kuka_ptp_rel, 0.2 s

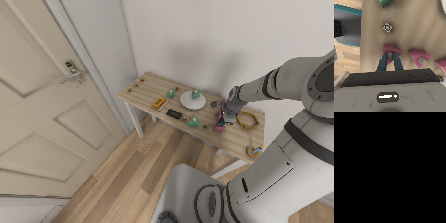R joints -10 12 127 0 41 82, 446 66 858, 0 0 -100, 95 30 0, 18. Torso joints 383. Base. Camera -9 184 1408, 56 28 -78, 45 -89 0

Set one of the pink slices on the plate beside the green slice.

PTP_REL {A1 -0.05, A2 -1.98, A3 -1.29, A4 0.00, A5 3.27, A6 -1.95}
GRIP(16.1)
